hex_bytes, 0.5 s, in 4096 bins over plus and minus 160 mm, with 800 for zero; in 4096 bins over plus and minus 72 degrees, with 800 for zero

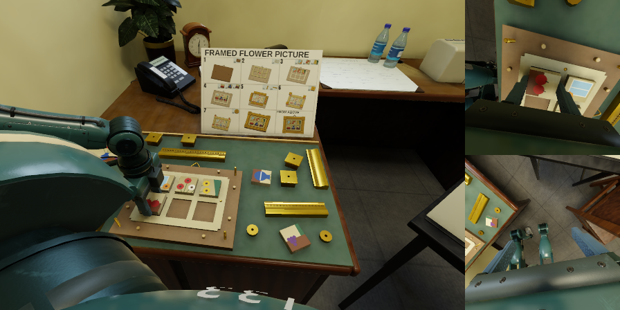R 355 226 79, 0 100 0, 80 0 -61, 110. L -205 472 336, 0 100 0, 13 0 99, 55. Base. Head 37 43. Camera 1273, 0 68 73, 100 0 0

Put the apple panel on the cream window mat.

800800800800800800000802802865800800800977800800800800800
